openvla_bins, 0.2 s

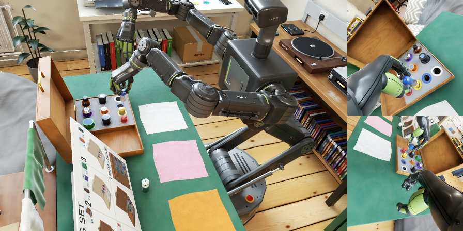R -205 -294 1318, -8 73 68, -15 67 -73, 40, tips 15 19 124, 24 74 125, 6 75 125, -10 40 66, -22 39 59. L -206 -99 1127, -7 73 68, 97 -10 21, 16, tips 15 -28 124, 24 -59 125, 7 -60 125, -10 -43 56, -22 -42 51. Base. Camera 1635, 8 -72 -69

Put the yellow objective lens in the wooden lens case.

128 127 129 128 128 127 107 128 128 128 128 128 128 128 128 128 128 128 128 128 128 128 114 126 149 128 129 129 3 128 128 128 128 128 128 128 128 128 128 128 128 128 128 128 128 128 128
